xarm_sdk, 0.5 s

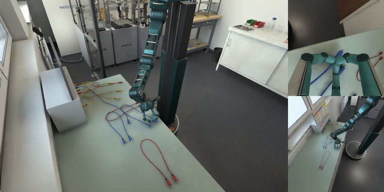R 348 439 17, -22 55 -81, 65 70 30, 3, tips 0 -11 136, 7 4 133, -10 6 135. Base. Camera 748 990 792, -38 -66 -64, -88 48 2
arm.set_servo_cartesian([347.6, 439.5, 16.7, 159.7, -30.5, 147.8])
arm.set_gripper_position(19)
arm.move_thumb(0.0, -11.2, 135.7)
arm.move_index(6.7, 3.8, 133.2)
arm.move_middle(-9.6, 5.5, 135.4)
base.move(0.0, 0.0, 0.0)

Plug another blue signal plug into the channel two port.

arm.set_servo_cartesian([348.6, 436.6, 30.7, 159.7, -30.6, 147.8])
arm.set_gripper_position(0)
arm.move_thumb(0.0, -4.6, 131.7)
arm.move_index(1.3, 0.8, 130.7)
arm.move_middle(-0.8, 0.4, 129.6)
